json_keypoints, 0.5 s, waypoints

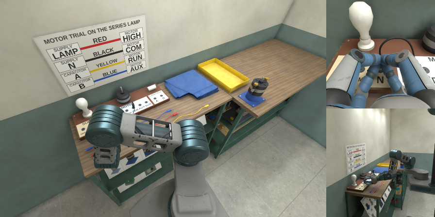R 643 210 72, 95 11 -30, -13 -73 -67, 2, tips 0 -9 155, 8 0 155, 0 12 158, -14 0 157. Base. Camera 11 129 748, 60 -29 -74, -44 -90 0
{"arm": {"points": [529.9, 196.2, 108.1, 644.9, 217.9, 79.4, 642.0, 201.4, 64.3], "thumb": [0.0, -9.1, 154.7], "index": [8.0, 0.0, 155.1], "middle": [0.0, 12.4, 157.7], "ring": [-13.7, 0.0, 156.9]}, "base": [0.0, 0.0, 0.000]}

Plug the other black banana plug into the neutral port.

{"arm": {"points": [532.3, 196.6, 100.2, 647.2, 217.4, 71.1, 644.7, 202.7, 57.6], "thumb": [0.0, -2.0, 150.6], "index": [-5.1, 0.0, 147.1], "middle": [0.0, -6.6, 146.7], "ring": [3.3, 0.0, 146.9]}, "base": [0.1, 0.0, 0.001]}
